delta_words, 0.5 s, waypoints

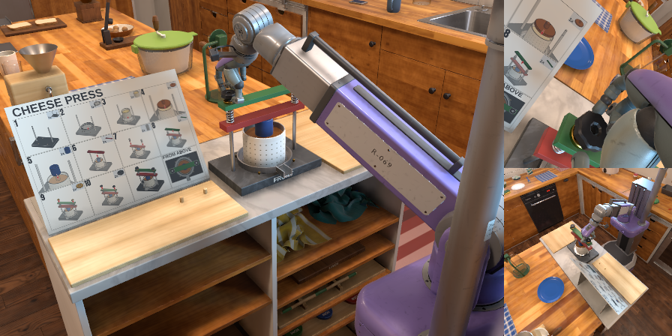R -68 469 1133, 2 100 -1, -46 2 89, 22, tips 16 19 106, 17 77 105, 7 33 80, -8 30 73, -16 30 62. Camera 698, -2 50 86, 100 3 0

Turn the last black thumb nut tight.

R left 1 up 1 away 2 ccw 65 tipleft 1 close 6t501504498i500494500m499502507r500501505l499502509
